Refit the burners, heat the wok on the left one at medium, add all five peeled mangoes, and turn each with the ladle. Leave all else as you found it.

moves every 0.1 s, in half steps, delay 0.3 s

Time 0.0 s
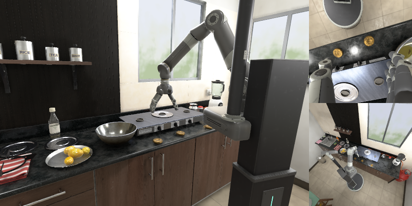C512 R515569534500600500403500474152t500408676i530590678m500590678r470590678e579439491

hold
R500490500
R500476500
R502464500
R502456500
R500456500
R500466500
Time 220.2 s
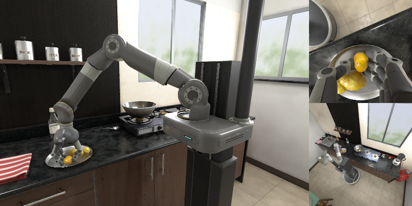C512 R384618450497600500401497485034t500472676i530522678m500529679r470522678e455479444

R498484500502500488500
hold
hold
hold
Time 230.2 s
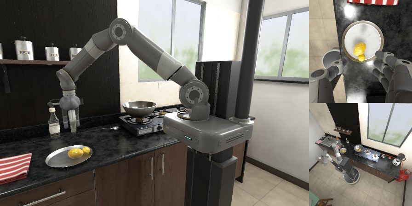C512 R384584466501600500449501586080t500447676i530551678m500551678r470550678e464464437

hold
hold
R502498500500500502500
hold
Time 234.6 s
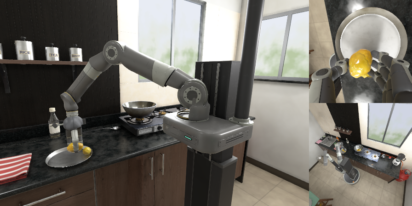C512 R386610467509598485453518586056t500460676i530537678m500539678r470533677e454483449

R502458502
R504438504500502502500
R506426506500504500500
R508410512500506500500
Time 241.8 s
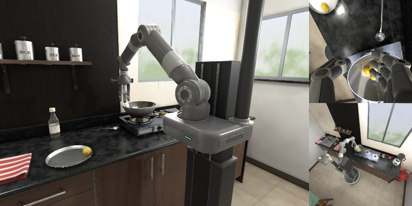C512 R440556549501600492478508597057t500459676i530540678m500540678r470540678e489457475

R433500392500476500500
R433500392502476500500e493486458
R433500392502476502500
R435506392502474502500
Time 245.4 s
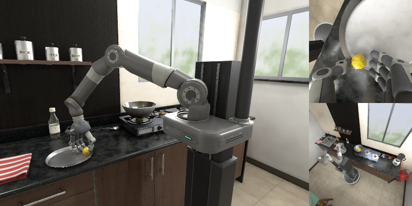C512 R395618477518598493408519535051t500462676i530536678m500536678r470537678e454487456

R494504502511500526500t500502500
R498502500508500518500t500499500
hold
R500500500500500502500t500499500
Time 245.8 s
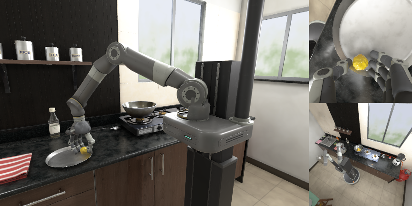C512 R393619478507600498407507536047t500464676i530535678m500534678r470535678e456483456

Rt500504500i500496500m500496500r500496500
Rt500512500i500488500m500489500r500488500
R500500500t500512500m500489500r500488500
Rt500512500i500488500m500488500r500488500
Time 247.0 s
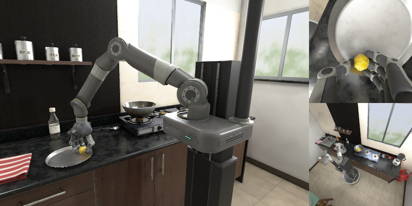C512 R392620478498600501407498536035t500472676i530521677m500531679r470520677e458479455

R498480500494500488500
R498472502494500484500
R498472500492500482500
R498474500492500482500
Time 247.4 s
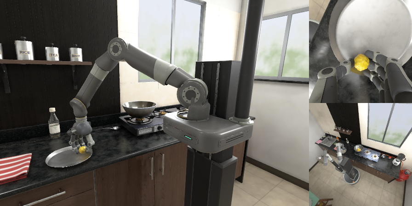C512 R392619478500600500407500536034t500473676i530521677m500531679r470520677e458480456

R498476502494500484500
R500486500496500490500
hold
hold
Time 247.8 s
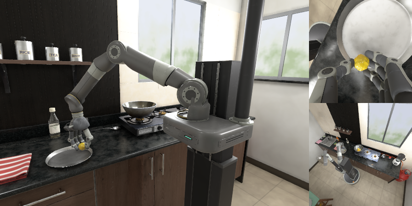C512 R392613478513599495408514535034t500473676i530521677m500531679r470520677e456483456

hold
R500478500
R500456502
R504436504500504500500
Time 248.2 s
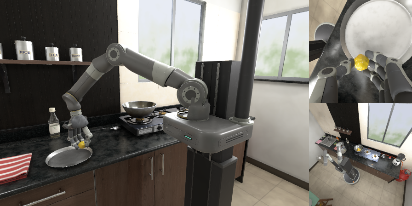C512 R392611478517598493408519535034t500473676i530521677m500531679r470520677e455485456

R508424508500506500500
R508408512500506500500
R512398516500508500500
R514396516500510500500
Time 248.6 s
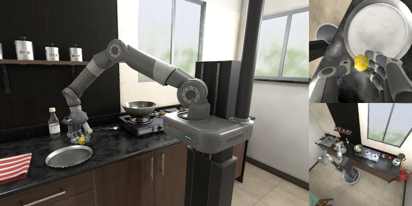C512 R392603478517598493409518536034t500473676i530521677m500531679r470520677e458480455

R516396518500510500500
R519400529500510500500
R527408541500510500500
R539422553500510498500
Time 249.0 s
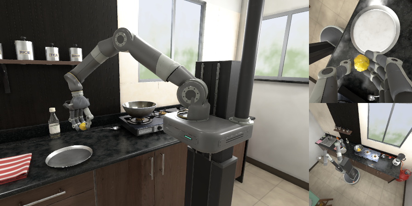C512 R395581482515599493411517542034t500473676i530521677m500531679r470520677e465467454

R548436565500512498500
R554454575502512500500
R560470582502510500500
R562484584500508500500
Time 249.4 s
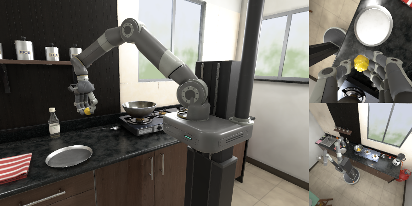C512 R401560491514599492414516549034t500473676i530521677m500530679r470520677e474458454

R562492586500508500500
R562498588500510500500e527500539
R564500588502510500500
R564500586502508500500
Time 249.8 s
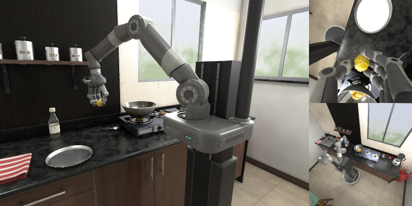C512 R414553508513599492418515556034t500473676i530521677m500530679r470520677e481454459

R562498584502508500500
R562498586502510500500
R564500588502510500500
R562500586502508502500
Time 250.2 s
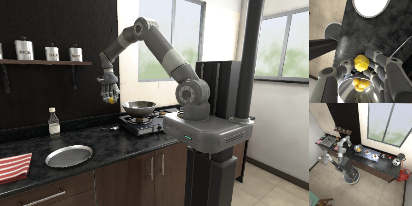C512 R426553526512599491422515561034t500473676i530521677m500530679r470520677e487454468

R560500582502508502500
R558498580502508500500
R558500578500506500500
R560502582500506500500
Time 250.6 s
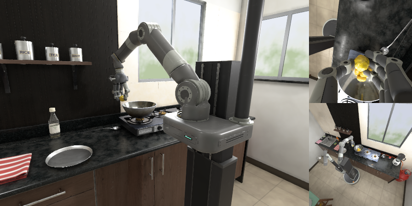C512 R442553547510599491427514567034t500473676i530521677m500530679r470520677e490457476

R562502584502506502500
R562506584502508502500
R560510580502510500500
R548516565502510500500
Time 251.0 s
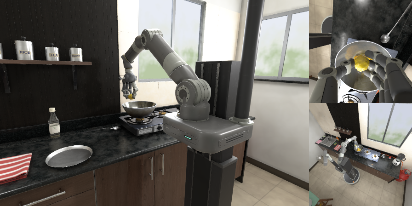C512 R455553565510599491431513571034t500473676i530521677m500530679r470520677e494463486

R535522549502508502500
R523534533502506502500
R517546522
R510554514
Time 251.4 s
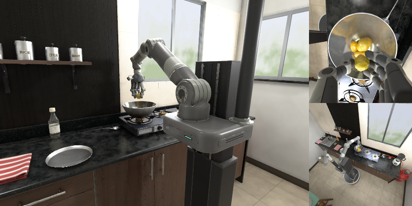C512 R467555583508599491436512576034t500473676i530521677m500530679r470520677e498473498

R504556508
R502556502
R502556500
R500548500502500500500
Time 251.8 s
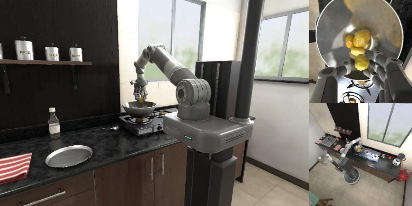C512 R471565588507599491438512577034t500473676i530521677m500530679r470520677e499479503

R500538500
R500522498
hold
hold
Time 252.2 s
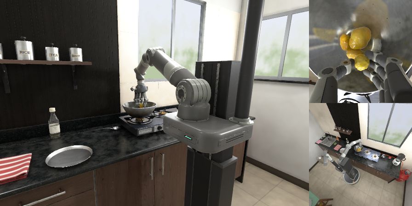C512 R472577589507599491438512577034t500473676i530521677m500530679r470520677e498483504

hold
hold
Rt500505498i500500501m500492498r500501500
Rt500500499i500504501m500495499r500505501
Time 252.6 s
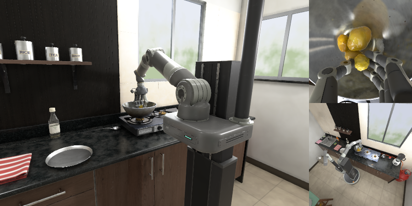C512 R472580588507599492438511577034t500473676i530521677m500530679r470520677e498484505

Rt500495500i500509501m500499499r500510501
Rt500494500i500510500m500501499r500510501
Rt500495500
hold
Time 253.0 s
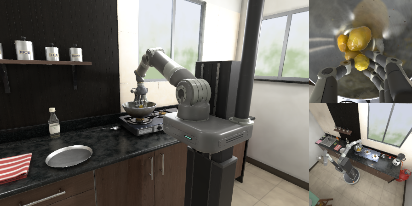C512 R472580589507599492438511577035t500472676i530521678m500531679r470521677e498484505

Rt500499500
hold
hold
hold
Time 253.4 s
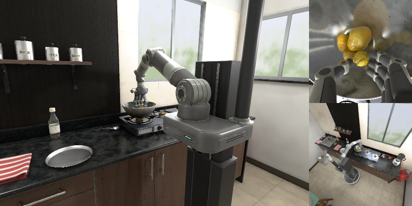C512 R472580589507599492438511577042t500466676i530531678m500531678r470531678e498484505

R500488500t500498500i500502500m500502500r500502500
R500464502
R500442500t500501500i500499500m500499500r500499500
R500428494t500505499i500497500m500497499r500496499
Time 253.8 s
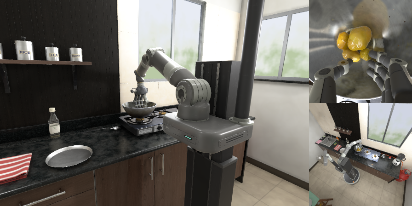C512 R472580589507599492438511577042t500466676i530531678m500531678r470531678e498484505

R501432478500502500500t500504500m500496500r500496500
R503448452504504502500t500505500i500495500m500495500r500496500e515420452
R504462434508506504500t500502500i500499500m500499500r500499500
R486468424510508506500t500502500i500497500m500497500r500498500
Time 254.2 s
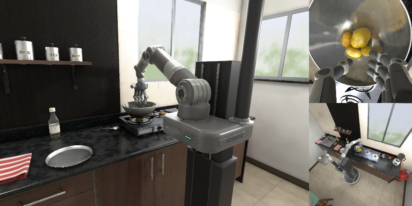C512 R472568588507599492438511577042t500466676i530531678m500532678r470531678e499479503

R458478421512510506500t500503500i500499500r500498500
R426486426514510506500t500501500m500499500r500499500
R400490431514510504500i500499500
R388494441512510504500
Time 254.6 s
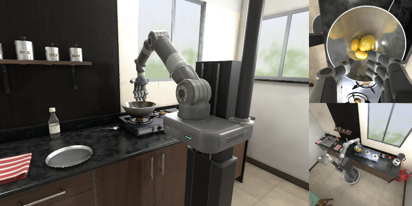C512 R471559575503600498441504581035t500470676i530528678m500528678r470528678e502460489

R383498449510508504500
R381500453510508504500
R379502453512510506500
R377512457514510506500
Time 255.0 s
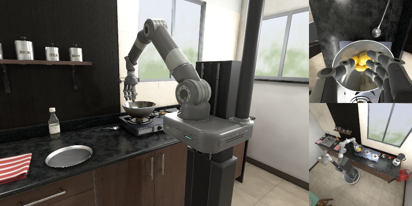C512 R450556560499600508448493585032t500471676i530527678m500527678r470527678e496452475

R377526465516510506500
R381548477518510506500
R388566491518512506500
R404586505518512506500
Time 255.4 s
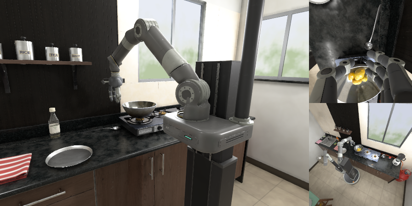C512 R423557550497598517455483588032t500471676i530526678m500527678r470527678e485455467

R418600516518510506500
R431604524518508506500
R445602531516508504500
R459586529512506504500
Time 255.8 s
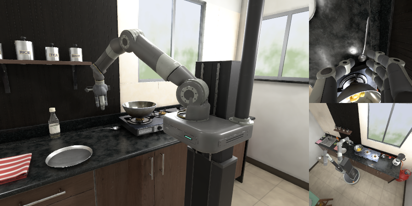C512 R399571548495595530464471589032t500471676i530526678m500527678r470527678e468470464

R473562523510504504500
R488534514
R498512506504500502500
hold
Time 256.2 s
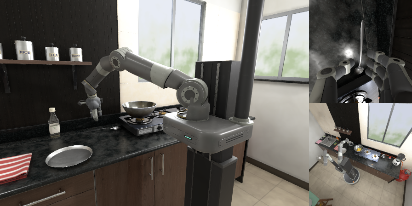C512 R385593553496592539470461587032t500471676i530526678m500527678r470527678e456491465

hold
hold
hold
hold
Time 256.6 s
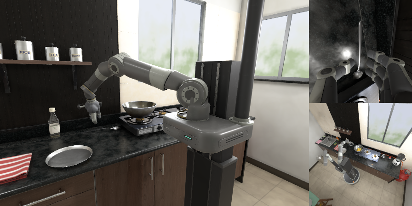C512 R383597555495590542472458586032t500471676i530526678m500527678r470527678e455496465

hold
R502498502
hold
hold
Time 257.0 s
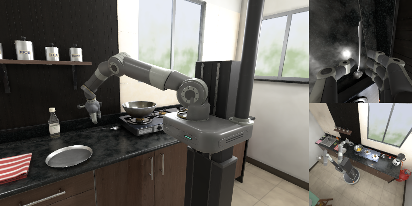C512 R384598555494590542472458586032t500471676i530526678m500527678r470527678e455495465

hold
R506516510
R511532520
R517548532498502500500
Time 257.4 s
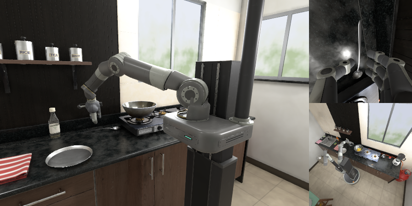C512 R384597556494590542472458586032t500471676i530526678m500527678r470527678e455495465

R519554539
R517554534
R511546526
R504540518
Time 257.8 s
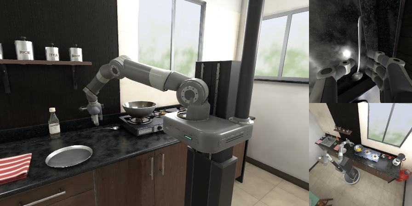C512 R386604560495591542472458587032t500471676i530526678m500527678r470527678e455500469

R502536514
R500534512
R500530510t500503500i500498500m500497500r500497500
R500520506t500505499
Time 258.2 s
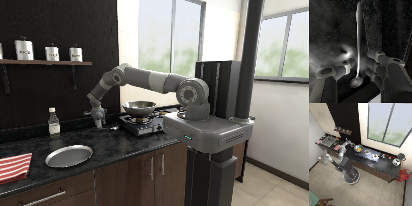C512 R389615566495591542472459587032t500471676i530526678m500527678r470527678e456510475

R502514502t500510497i500495498m500494498r500494498
R500514504t500517494i500490497m500490497r500490497
R500510504t500518494i500489497m500489497r500489497
R502504502t500517493i500489497m500489497r500489497
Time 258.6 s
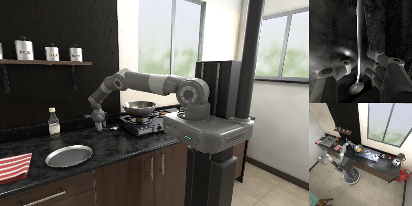C512 R388620568495591542472459587027t500475675i530525678m500525678r470525678e456516477

R502500500t500515493i500489497m500490497r500490497
R500502500t500511495i500492498
Rt500509497i500492498m500491497r500491497
Rt500510496i500491498m500490497r500490497
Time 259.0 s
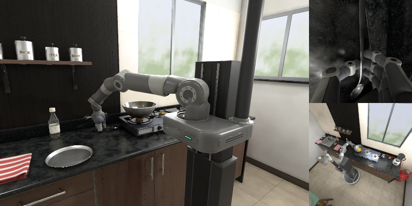C512 R389622569495591542472459587002t500491670i530515675m500516675r470515676e456517477

R500500496t500511496
Rt500512495i500490497m500489497r500489497
Rt500513494m500488496
Rt500513494i500489496r500488496
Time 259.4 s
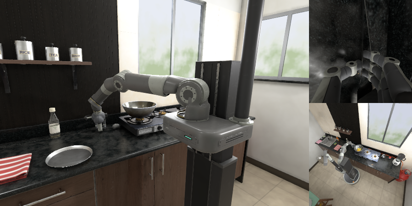C512 R388622569495591542473458587000t500494669i530512675m500513675r470512675e456517477

R500502500t500514494m500487495
hold
hold
Ri500488495m500486494r500487494
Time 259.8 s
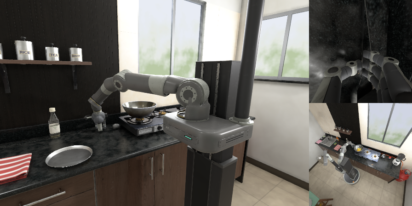C512 R388622569495591542473458587000t500494670i530512676m500513676r470512676e456517477

hold
hold
hold
R500496500
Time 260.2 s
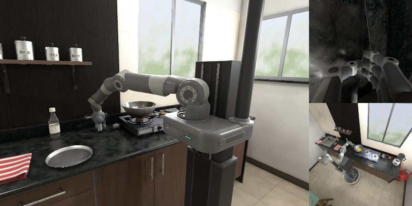C512 R388622569495591542472458587000t500494670i530512676m500513677r470512677e456517477

R498484498
R494474496
R490468492
R482466486
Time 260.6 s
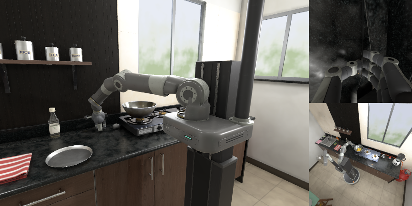C512 R388622569495591542472458587000t500494671i530512676m500513677r470512677e456517477

R475468479
R471470477
R473474479
R482482486
